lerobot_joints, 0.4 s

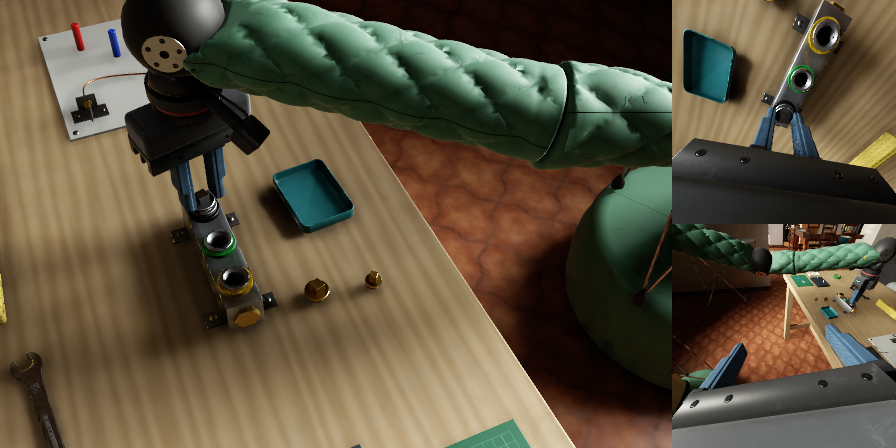R joints 25 34 -6 126 -82 81 -47, 627 -168 260, 10 92 -38, 97 0 26, 110. L joints 67 17 -42 51 -134 103 130, 1048 242 70, 0 1 -100, 93 37 0, 23. Torso joints 653. Camera 1067 824 693, -18 -62 -76, -97 25 2
{"right_j1.pos": 24.9, "right_j2.pos": 34.4, "right_j3.pos": -6.1, "right_j4.pos": 126.2, "right_j5.pos": -82.0, "right_j6.pos": 81.2, "right_j7.pos": -46.6, "right_grip.pos": 100, "left_j1.pos": 66.5, "left_j2.pos": 16.8, "left_j3.pos": -42.0, "left_j4.pos": 50.9, "left_j5.pos": -134.5, "left_j6.pos": 102.8, "left_j7.pos": 130.2, "left_grip.pos": 21, "t1.pos": 653.5}

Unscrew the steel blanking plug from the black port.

{"right_j1.pos": 24.9, "right_j2.pos": 34.4, "right_j3.pos": -6.1, "right_j4.pos": 126.2, "right_j5.pos": -82.0, "right_j6.pos": 81.2, "right_j7.pos": -46.6, "right_grip.pos": 100, "left_j1.pos": 68.7, "left_j2.pos": 18.8, "left_j3.pos": -49.0, "left_j4.pos": 50.8, "left_j5.pos": -127.8, "left_j6.pos": 100.4, "left_j7.pos": 85.9, "left_grip.pos": 21, "t1.pos": 653.5}
